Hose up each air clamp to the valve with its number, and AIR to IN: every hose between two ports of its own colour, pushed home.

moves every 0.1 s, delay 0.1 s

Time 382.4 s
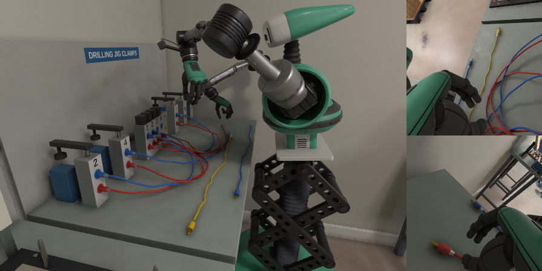C520 R528594582502599511600497506025t515527624i524567625m506567625r490540566l479539559e573518601 L487545467480596518448474581025t515473624i523433625m507434625r490460566l479461559e515491405

R499529515504501500500e496517503
R500532515
R500526509502501501500
R500518504e498511501
R501512500e499511501
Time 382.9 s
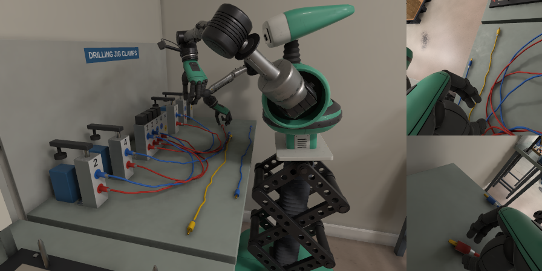C520 R528607587502599515600498505025t515527624i524567625m506567625r490540566l479539559e571524602 L487545468480596518448474582025t515473624i523433625m507434625r490460566l479461559e515491405

R501508500500500500500e500508501
R500506500
hold
hold
R500503500
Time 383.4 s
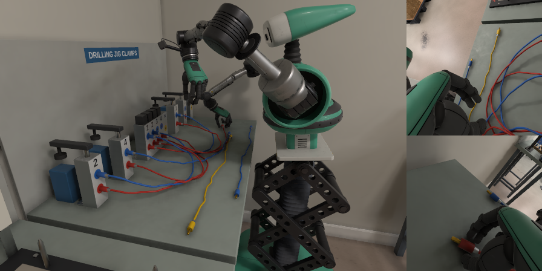C520 R528610587501599515600498505025t516527624i524567625m506566625r490540566l479539559e570527602 L487544467480596518448474581025t515473624i523433625m507434625r490460566l479461559e515491405

hold
Rt499503500i500497500m500498501
Rt499505500i500495500m500496500
R500503499i500495500
Rt500505500i500495500m500495500
Rt500505500i500495500m500496501
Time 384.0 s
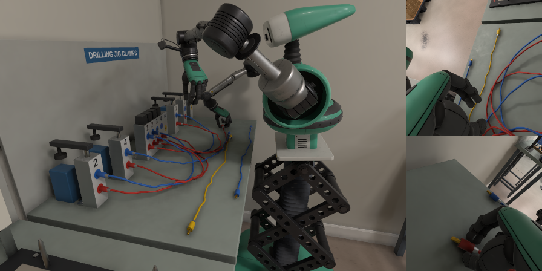C520 R528610587501599515600498505018t515530625i524563625m507564625r490540566l479539559e570527602 L487545467480596518448474581025t515473624i523433625m507434625r490460566l479461559e515491405

Rt499505500i500494500m500496501
Rt499503500i500499500m500495501
Rt499501499m500495500
R500503500m500495500
R499500500504500500500t500509498i499494499m499498499
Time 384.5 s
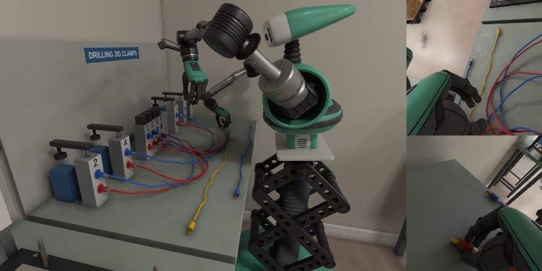C520 R528610587502599515600498505012t516532625i524560626m507558625r490540566l479539559e570527602 L487544467480596518448474581025t515473624i523433625m507434625r490460566l479461559e515491405

R499496499509500500500t501521494i498489497m499494497r500500498l500501498
R499489498514500500500t503530489i497486495m499489494r500500497l501500497
R500484497518500500500t503523491i498488495m499490495l501500497
R498483498520500501500t502522492r500500497l501500497
R495484500519500501500r500500497
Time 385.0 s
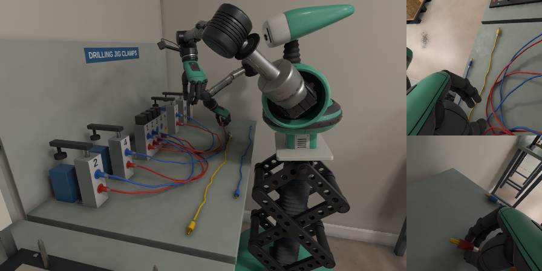C520 R528606587501595533600497504009t515534625i524558626m506558625r490540563l479539557e567525600 L487545467480596518448474581025t515473624i523433625m507434625r490460566l479461559e515491405

R491487502514496501500i497488496l500500498
R490491503507491502500r500500497l500500498
R491494505501487503500
R492495506496484503500r500501497l500501498
R492496506494482503500e516494506
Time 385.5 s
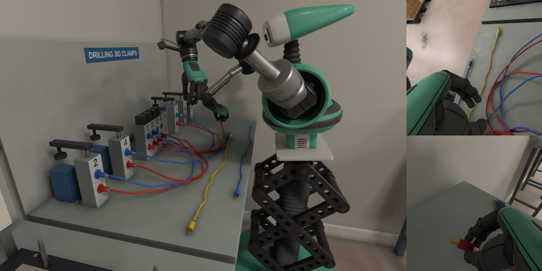C520 R523600589492586550599500515009t515534625i524558626m505558625r490540559l479539554e563522598 L487545467480596518448474581025t515473624i523433625m507434625r490460566l479461559e515491405

R492496506494481504500e518493506
R492497506494481504500r499501498l500501499
R492497506494482503500
R492498507494482503500e523510509
R491498507494482504500e526515510
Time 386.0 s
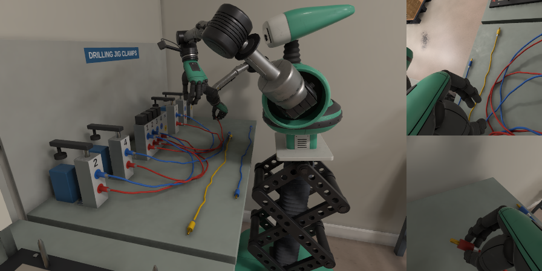C520 R518598591473590534588509546009t515534625i524558626m505557625r490542557l478541552e572520602 L487545467480596518448474581025t515473624i523433625m507434625r490460566l479461559e515491405

R492499507494482504500t503524491i497487495r500502499l500501499e527517509
R491498507494482504500t503525491m500489495e527516508
R491499507494482503500t503526489i497486494e527516507
R491498507495481504500t503527489i498485494m500488494
R490499507495481504500t504530487i498483493m499487493
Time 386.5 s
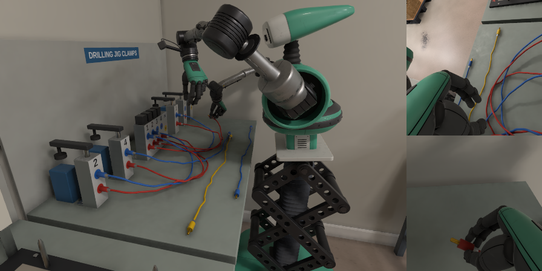C520 R512597594460591512568521570009t515534625i523559626m506557625r490543556l478542551e586528606 L487545467480596518448474581025t515473624i523433625m507434625r490460566l479461559e515491405

R490499508494482504500t503527489i497485494m499488494
R491500508494482503500t503525490i497487495m499489495
R491499507494482503500t503528488i496485494m500488494
R489499507494482504500t504530487i497483493m500487493
R487500508494482504500
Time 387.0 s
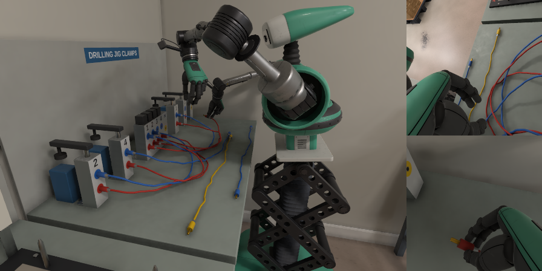C520 R507597596454588488540532586008t515534625i524558626m505557625r490543556l478542550e597533607 L487544467480596518448474581025t515473624i523433625m507434625r490460566l479461559e515492405

R476504510496487503500
R465506513498493501500t503530487
R464508512
R470508509
R484505504
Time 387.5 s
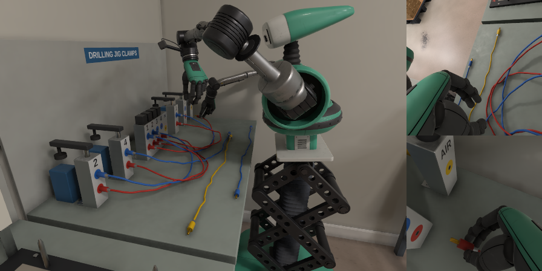C520 R493599601455585473522539589008t515534625i525558626m506557625r490543556l478542550e591531607 L487545467480596518448474581025t515473624i523433625m507434625r490460566l479461559e515492405

hold
R501499500
R501499500500500501500
Rt502523491i497487495m499490495
Rt502522492i497488496m499491496
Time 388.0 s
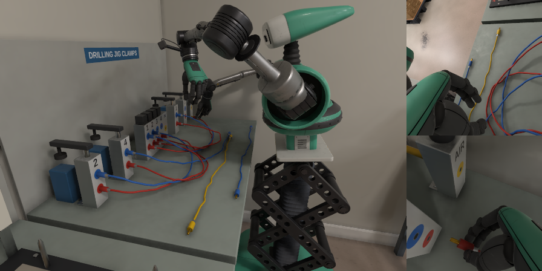C520 R489600602455585474522539589008t515534625i525558626m506557625r490543556l478542550e587530607 L487544467480596518448474581025t515473624i523433625m507434625r490460566l479461559e515492405

R498500500
R489500497
R481500494
R480500497
R485500501t502525490i497485494m500489494
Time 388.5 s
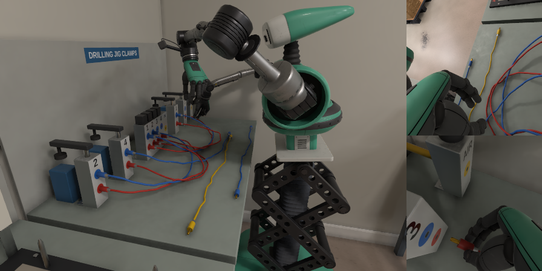C520 R485601600454585474522539589009t515534625i524559626m506557625r490543556l478542550e582529606 L487544467480596518448474581025t515473624i523433625m507434625r490460566l479461559e515492405

R491499502t503528489i497484494m500488494
R495499502t503530487i497483493m499486493
R497499502
R497500501t503527489i497485494m499488494
Rt502523492i497488496m500490496
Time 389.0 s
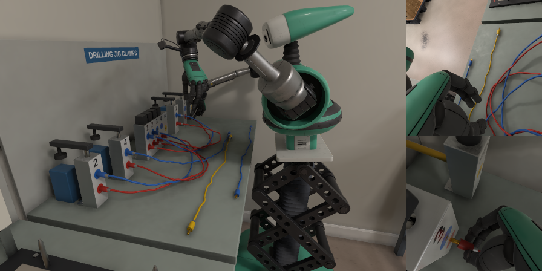C520 R480601601454585474522539589008t515534625i525558626m506557625r490543556l478542550e577528605 L487544467480596518448474581025t515473624i523433625m507434625r490460566l479461559e515492405

hold
R499499501t502526490i497486495m498489495
Rt503529488i497484494m498487493
R499499500500500499500t504532486i496483493m498486492
R497497501499499493500
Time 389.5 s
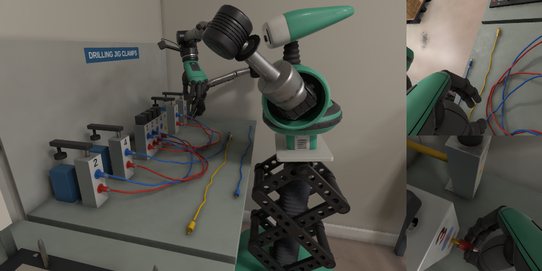C520 R479601601455585474522539589008t515534625i525558626m506557626r490543556l478542550e577528605 L487544467480596518448474581025t515473624i523433625m507434625r490460566l479461559e515492405

R495494502497499486500
R492493503495499483500
R490493503495499483500
R492494502496499489500
R495497501498499495500
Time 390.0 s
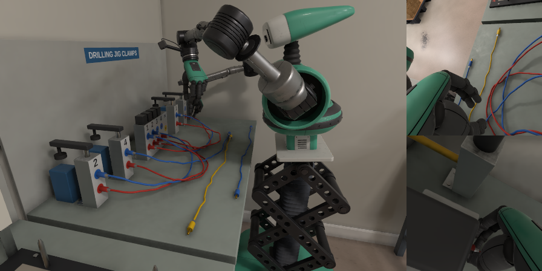C520 R478598602475592469529538588008t513534625i523558626m504557625r490543556l478542550e566526600 L487544467480596518448474581025t515473624i523433625m507434625r490460566l479461559e515492405

hold
hold
R495498499500503500500
R491497497500507499500t506539481i497479491m501483491
R487495496499509499500t507540479i496478490m501482490
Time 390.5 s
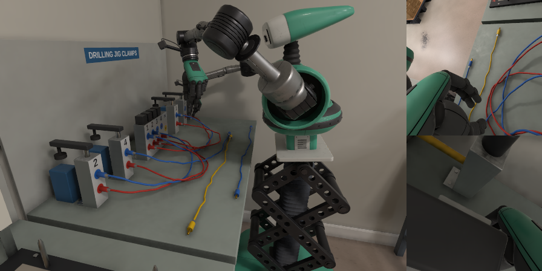C520 R477598602480592467532538587008t513534625i523558626m504556625r490543556l478542550e563526599 L487544467480596518448474581025t515473624i523433625m507434625r490460566l479461559e515492405

R483493495499509499500t507540479
R481493494499505501500t508540479i490480491m500480489
R481494495500499504500
R484495497501492506500
R487496499502486508500i499473488
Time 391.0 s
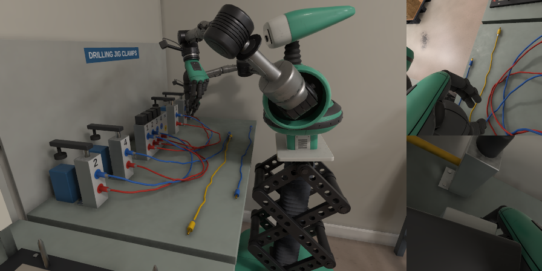C520 R475597601478593469543537582006t510541623i520562627m504563628r490543556l478542550e557526596 L488544468480596518448474582025t515473624i523433625m507434625r490460566l479461559e515492405

R487497500502484509500
R487496501502486508500
R485495501501493505500
R485494500500500503500
R491497500500502501500
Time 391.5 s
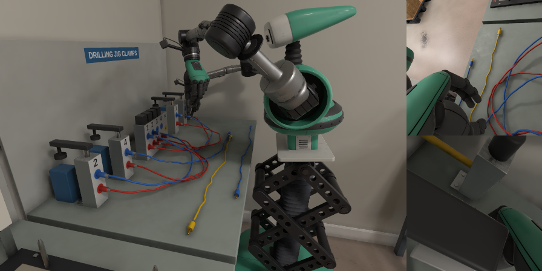C520 R476597602478592467525538589006t514540623i523562627m505560627r490543556l478542550e562526598 L488544467480596518448474581025t515473624i523433625m507434625r490460566l479461559e515492405

R497500500500502500500
R500501500500501499500
R501502500499501499500
hold
R499502500500500500500
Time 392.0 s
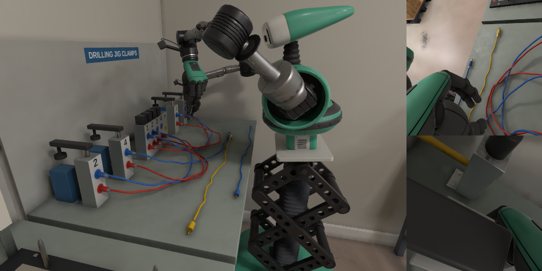C520 R476597602479592467530538588006t515540624i524561627m506560627r490543556l478542550e562526599 L487544467480596518448474581025t515473624i523433625m507434625r490460566l479461559e515492405

hold
hold
R500502500t505535480i495475489
Rt504525488i496482493m499484491r500499502l500499501
Rt501505497i499495497m499497496r500498506l501498505
Rt500490501i500505499m500506498r500499506l501498508
